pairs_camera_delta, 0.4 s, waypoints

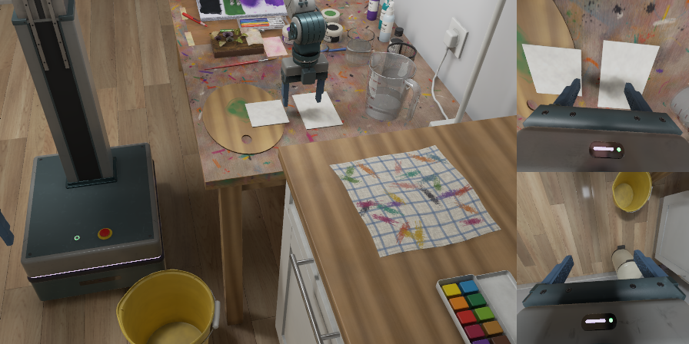R -496 124 908, 5 67 74, 98 -17 9, 110. L 116 -194 1387, -1 71 70, 98 -14 16, 80. Camera 1641, 2 -71 -70

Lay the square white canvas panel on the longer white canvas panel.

R: position x=+0 y=+0 z=+0 | L: position x=-26 y=+6 z=-1 rotation rx=+0.5 ry=-17.8 rz=-17.4 grip=+30
